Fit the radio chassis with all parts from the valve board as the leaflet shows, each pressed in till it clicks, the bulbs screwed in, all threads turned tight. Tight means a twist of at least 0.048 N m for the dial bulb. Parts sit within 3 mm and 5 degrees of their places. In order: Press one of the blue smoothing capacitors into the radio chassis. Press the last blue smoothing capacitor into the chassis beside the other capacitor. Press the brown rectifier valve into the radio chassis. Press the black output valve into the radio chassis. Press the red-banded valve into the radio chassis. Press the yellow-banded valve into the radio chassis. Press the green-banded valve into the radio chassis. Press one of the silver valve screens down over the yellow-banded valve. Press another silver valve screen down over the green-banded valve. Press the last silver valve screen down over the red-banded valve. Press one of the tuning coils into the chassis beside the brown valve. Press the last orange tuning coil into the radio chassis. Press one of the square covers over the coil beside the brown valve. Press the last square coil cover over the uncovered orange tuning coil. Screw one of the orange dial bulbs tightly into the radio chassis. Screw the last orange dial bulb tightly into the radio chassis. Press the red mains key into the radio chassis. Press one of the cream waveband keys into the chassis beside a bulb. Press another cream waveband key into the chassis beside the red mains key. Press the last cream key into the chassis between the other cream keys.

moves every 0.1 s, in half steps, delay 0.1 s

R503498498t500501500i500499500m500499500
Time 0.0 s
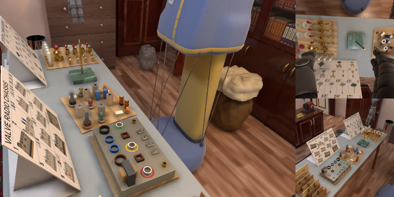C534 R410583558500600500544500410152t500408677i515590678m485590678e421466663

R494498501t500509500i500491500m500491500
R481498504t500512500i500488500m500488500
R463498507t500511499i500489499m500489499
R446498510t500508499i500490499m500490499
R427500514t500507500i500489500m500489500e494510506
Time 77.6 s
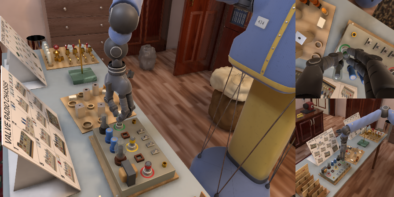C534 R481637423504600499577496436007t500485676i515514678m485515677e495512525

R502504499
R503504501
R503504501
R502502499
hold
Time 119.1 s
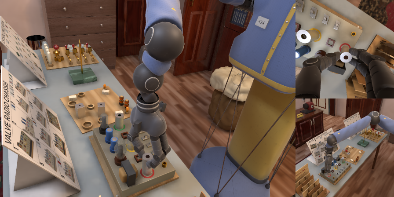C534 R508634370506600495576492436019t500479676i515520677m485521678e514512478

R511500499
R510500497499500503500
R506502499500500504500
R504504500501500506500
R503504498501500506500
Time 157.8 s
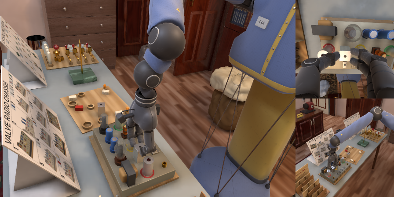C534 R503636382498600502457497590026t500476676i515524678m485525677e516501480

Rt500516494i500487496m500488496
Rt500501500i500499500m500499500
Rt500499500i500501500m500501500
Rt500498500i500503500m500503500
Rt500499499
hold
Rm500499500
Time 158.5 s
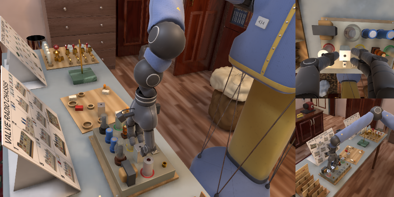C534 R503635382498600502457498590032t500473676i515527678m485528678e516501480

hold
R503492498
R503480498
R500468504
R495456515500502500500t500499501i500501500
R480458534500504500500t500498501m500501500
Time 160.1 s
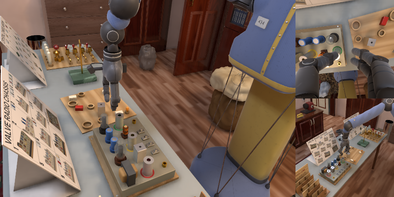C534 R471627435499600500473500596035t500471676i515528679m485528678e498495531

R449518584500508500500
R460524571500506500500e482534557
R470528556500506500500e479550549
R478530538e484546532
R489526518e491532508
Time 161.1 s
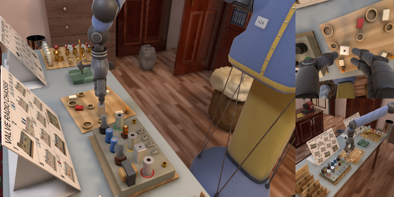C534 R459637454500600500479500598035t500471676i515528679m485528678e494505548

R501512497500502500500t500498500i500502499m500502500
R501528497
R502534499501502502500t500498500i500502500m500502500
R502530499
R502522499
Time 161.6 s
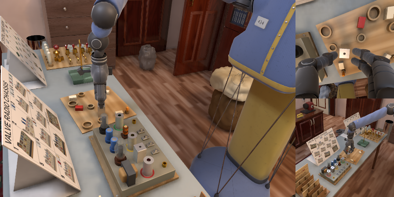C534 R459643454500600500481500598039t500469677i515530678m485530678e493509547

R503518501
R503510501
R504504500
hold
hold
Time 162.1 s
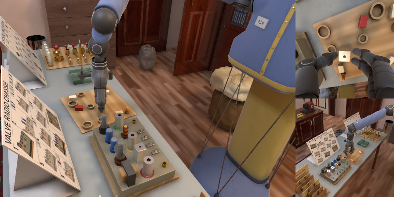C534 R459648454499600500481500598039t500468677i515531678m485530678e492512546

R502496499
hold
Rt500504500i500495500m500496500
Rt500505500
Rt500505500i500495500m500496500
Rt500505500i500495500m500496500
Rt500501500i500495500m500496500
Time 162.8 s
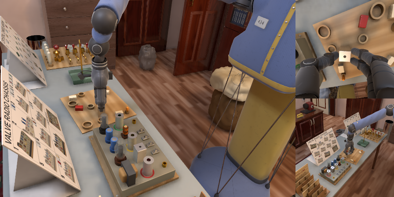C534 R459647454499600500481500598030t500473677i515525679m485526678e492512546

Ri500499500m500499500
Rt500512496i500491497m500492498
Rt500525490i500483493m500484494
R502496499t500532485i500476490m500477491
R502484499t500530486m500477491
R503470498t500530486i500475490m500476491
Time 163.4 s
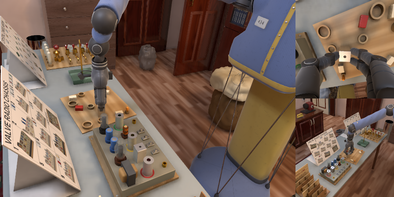C534 R459647454499600500481500598026t500476676i515524678m485524678e492511546

R505452497500502500500
R509438492500506500500
R518426476500520500500
R532422456500536500500e509472472
R546432435502552499500e509480456
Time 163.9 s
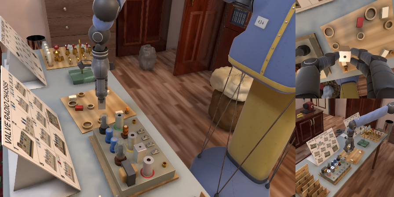C534 R462632450499600499492501600026t500476676i515524678m485524678e494503546

R553440424502562499500
R557456422502564499500
R557464422500566500500e509502435
R555470423500566500500e517486428
R555474423500564500500e518488427
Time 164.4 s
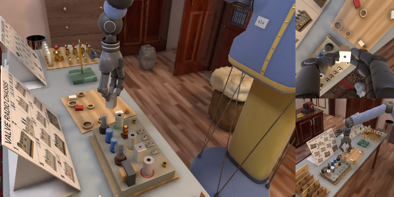C534 R476619429499600500550500587026t500476676i515524678m485524678e497500529

R553484428500560500500e516498431
R548494435499554498500e519494436
R538506446499544498500e515502445
R530518460500534500500
R518526478500520500500
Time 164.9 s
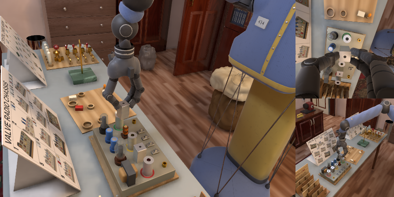C534 R488617411500600500586500551026t500476676i515524678m485524678e501499513

R508524491
R505512497
R504500500498500501500
R503496498
hold
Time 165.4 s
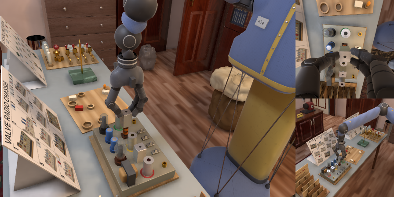C534 R489622409500600500589500546026t500476676i515524678m485524678e501502512

hold
hold
R502502499501502497500
R500508500501504495500
R502516499501504495500
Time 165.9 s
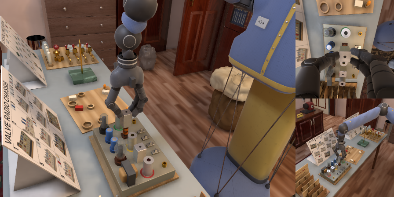C534 R489623409502600500589499545026t500476676i515524678m485524678e500503512

R502520499
R502526499
R503530501
R498528501498500497500
R494524501497500490500
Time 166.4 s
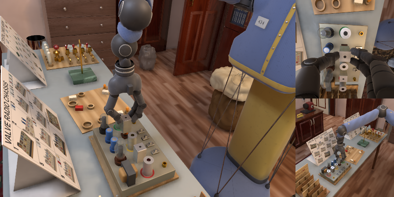C534 R489630409504600500590496544026t500476676i515524678m485524678e499509511

R495518503
R501510502
R503502498
R505502497
R508500498
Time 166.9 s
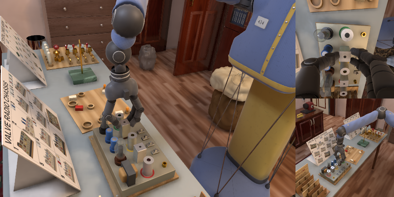C534 R487634409508600499590493544026t500476676i515524678m485524678e498512512

R511500499
R510502497501500502500
R507502496500500504500
R506502499501500506500
R504502500501500506500
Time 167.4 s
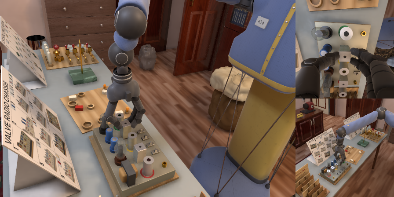C534 R489635409506600500590495544026t500476676i515524678m485524678e498512511

hold
hold
hold
R502502499
R502506499
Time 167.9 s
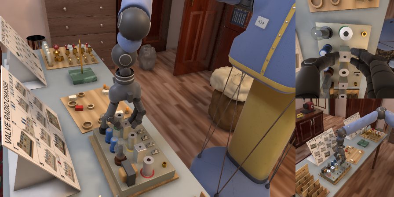C534 R489636409504600500590497544026t500476676i515524678m485524678e499512510

R502510499
R502514499t500529487m500475490
R503518498
R503522501e501512490
Rt500530487m500476491e501510490
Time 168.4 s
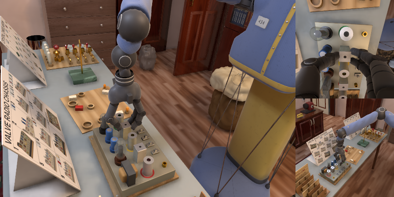C534 R489637409503600500590497544025t500476675i515524677m485524677e499513510

R503518498
R503512498
R504502500
R504496500
R503492498
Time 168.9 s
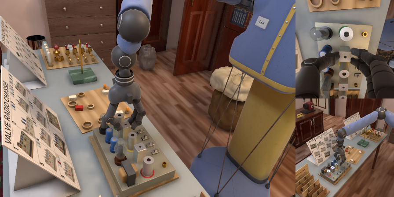C534 R489637409504600500590497544025t500476675i515524678m485525677e499512510

R503492498
hold
R503492498
hold
Rt500523491i500481494m500482494
Rt500508497i500493498m500494498
Rt500499500i500501500m500501500
Rt500498500i500502500m500502500
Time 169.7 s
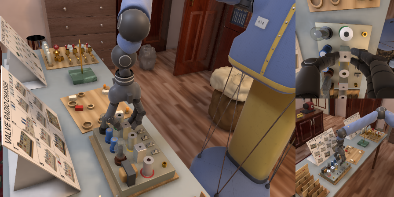C534 R489637409503600500590497544027t500476676i515525678m485525678e499512510

Rt500497500i500503500m500503500
hold
hold
Rt500498500
R503496501t500498500i500501500
R503488501
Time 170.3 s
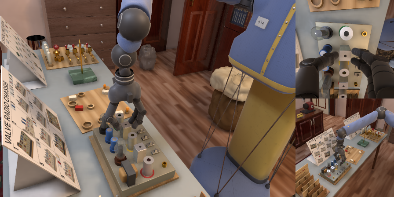C534 R489636409504600500590497544035t500471676i515528678m485529678e499511510

R503476501
R504464507501494502500t500499501
R504458519501486502500
R501464541500472500500t500499500
R498478561500460500500
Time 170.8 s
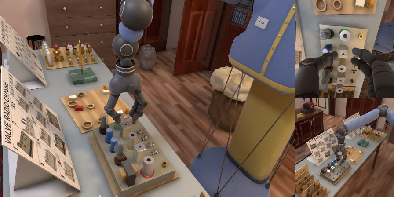C534 R489627414503600501584497554037t500469677i515529678m485529678e499505516

R497490575501450502500
R498496582501442502500e494470561
R500502585500440500500e495470567
R500504588500440500500
R500510588500440500500
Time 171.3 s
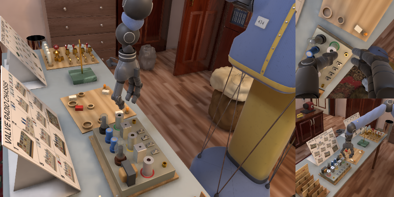C534 R488627434501600501548499587037t500469676i515529678m485529678e498497531

R499518586498442501500
R499530579498446501500
R499540567500452500500e487528558
R501546546500466500500e482552545
R501548530500480500500
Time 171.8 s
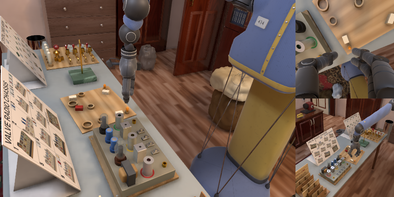C534 R487636456500600500500500600037t500469676i515529678m485529678e496497550

R502538515500490500500
R504526502500496500500
R504512500
hold
hold
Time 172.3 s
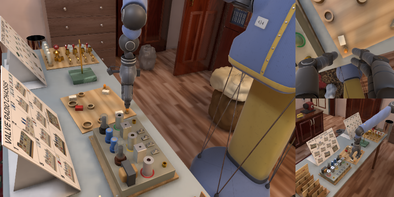C534 R487644459500600500492500600037t500469676i515529678m485529678e494504554

R502502499t500508500i500491500m500492500
R502510499t500511500i500488500m500488500
R502518499499500498500t500511500
R502522499t500507498i500494498m500494498
R503524501t500502500i500498500m500498500
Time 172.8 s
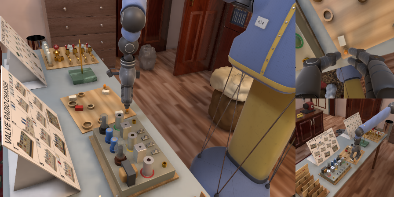C534 R487648459501600499493501600014t500481676i515518678m485518678e493507553

R504526500t500507498i500494498m500494498
R504522500t500514495i500488496m500488496
R503518498t500501500i500498500m500499500
R502512499t500494503i500504502m500504502
R503506501i500508503m500508503
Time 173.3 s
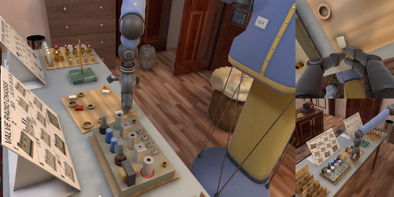C534 R487654459501600499492501600004t500486675i515512676m485512676e492511552

Ri500507502m500506503
Ri500503501m500503501
Ri500501500m500501500
Ri500499500m500499500
Rm500499500
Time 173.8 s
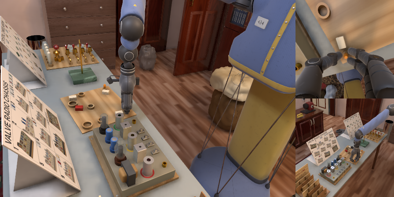C534 R487655459501600499492501600014t500482677i515518678m485517678e492512552

hold
R502498499
Rt500502500i500499500m500498500
Rt500506500i500495500m500494500
hold
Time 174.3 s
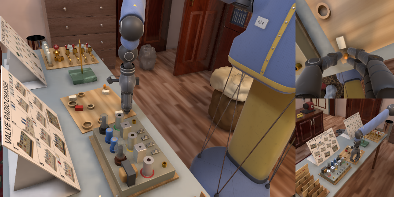C534 R487655459501600499492501600009t500484677i515516678m485515679e492512552

Rt500506500i500494500m500494500
Rt500501499i500494499m500499499
Rt500500499i500494500
Rt500504498i500499499m500495498
Rt500506498i500500499m500494498
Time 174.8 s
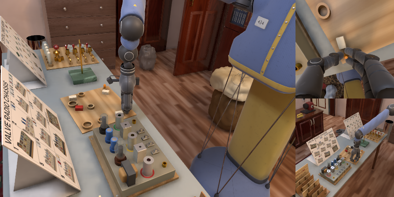C534 R487655459501600499492501600002t500486677i515508678m485513678e492512552

hold
R503488498
R503476498
R506460494501498502500
R510446485501494502500e508464491
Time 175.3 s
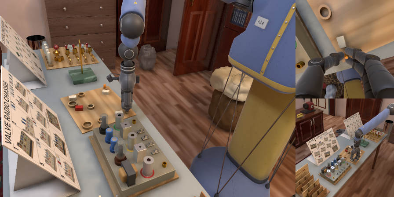C534 R487651459501600499492501600000t500488676i515509677m485513679e492510553

R520442459500486500500
R535450429502476499500
R543462406502468499500
R551470392500462500500
R554478389500460500500e523484390
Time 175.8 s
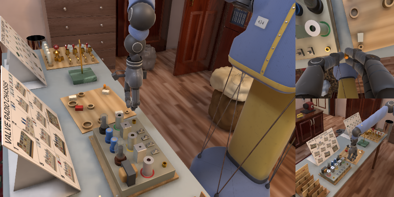C534 R496638438500600500468500595000t500488676i515509677m485513679e496501534

R557480387500458500500e530484384
R556484385498458501500e533490389
R556488385498458501500
R556490388498460501500
R556492385498460501500
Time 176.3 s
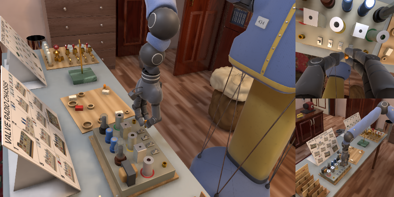C534 R509635409500600500436500577000t500488676i515509677m485513679e504497509

R554494389500460500500
R552498397500462500500
R544502412498468501500
R535506429498474501500
R523512452498482501500
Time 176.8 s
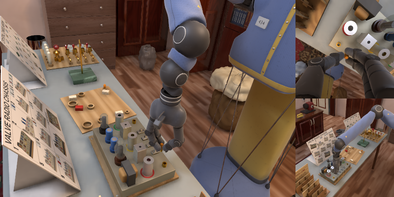C534 R523635380500600501413500549000t500488676i515509677m485513679e519498477

R515516473498490501500
R507512489
hold
R503498501
hold
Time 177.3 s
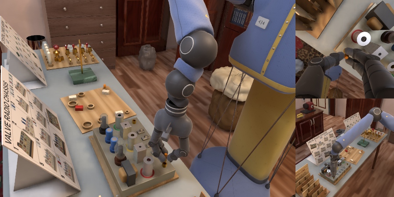C534 R525638376500600501410500545000t500488676i515509677m485513679e521501473

hold
R502502499502500503500
R504508495506500506500
R506508494506500506500
R505506497505500504500
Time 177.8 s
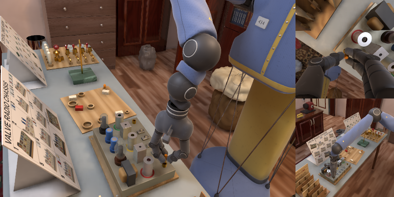C534 R525640375497600503411496545000t500488676i515509677m485513679e523501471

R502504499
R500504500
R501504502
R503504501
hold
